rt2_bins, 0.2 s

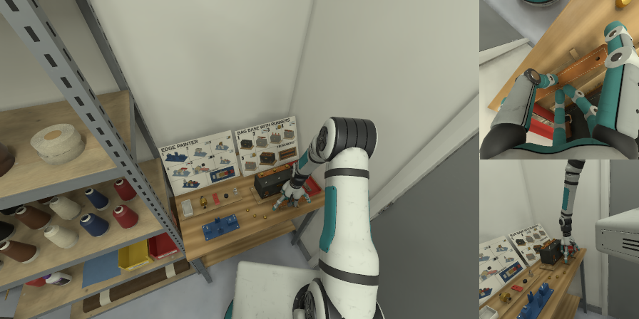R 562 -8 54, 0 0 -100, 94 33 0, 16, tips 0 -16 145, 97 -31 141, 8 13 145, -8 13 144, -98 -32 141. Base. Camera 22 196 953, 66 8 -75, 12 -99 0

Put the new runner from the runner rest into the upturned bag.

0 128 128 158 128 128 128 254 128 128 128 127 128 129 128 128 128 128 128 128 132 129 130 128 128 128
